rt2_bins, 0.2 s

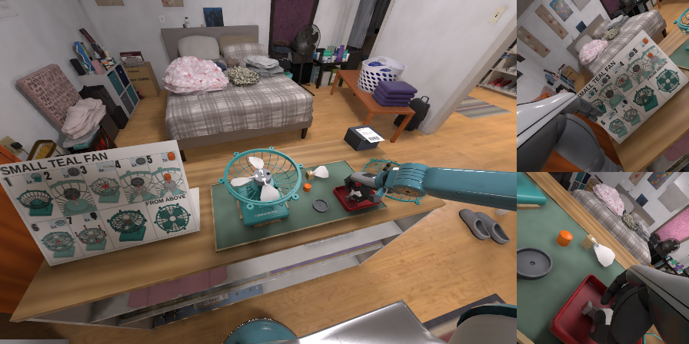R 446 -451 30, -1 0 -100, 100 0 -1, 4, tips 17 33 107, 18 61 108, 7 44 74. L 300 426 317, 0 0 -100, -100 0 0, 96, tips 15 12 123, 21 -106 124, 4 -106 125. Base. Head -14 46. Camera 160 -20 550, 68 -17 -72, -25 -97 0

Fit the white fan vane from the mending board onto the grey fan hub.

0 130 130 145 128 128 128 245 128 128 128 128 128 128 128 128 128 128 128 128 128 128 128 0 128 128 128 128 128 128 128 128 128 128 128 128 128 128
